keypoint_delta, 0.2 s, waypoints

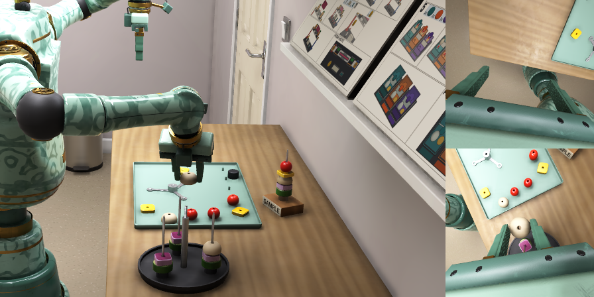R -43 596 1475, 6 89 46, 99 -1 -11, 39. L -227 469 2125, 0 100 0, 12 0 -99, 110. Base. Camera 771, 2 34 94, 100 -5 0

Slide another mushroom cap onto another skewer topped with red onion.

R487490452510501496490501499 L500500500500500500500500500 B500500500
